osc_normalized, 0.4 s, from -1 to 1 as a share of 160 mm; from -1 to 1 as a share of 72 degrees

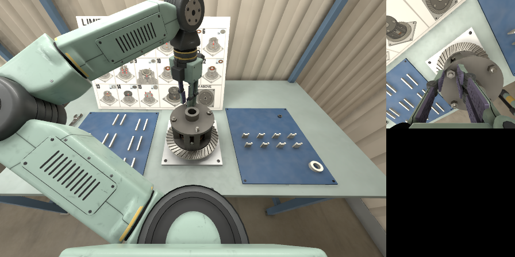R 612 22 164, 0 0 -100, -59 -81 0, 27. Base. Head 0 50. Camera 233 0 459, 64 0 -77, 0 -100 0

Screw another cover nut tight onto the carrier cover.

[0.000, 0.000, 0.000, -0.001, -0.007, 0.671, 0.56, 0.000, 0.000, 0.000, 0.000, 0.000]
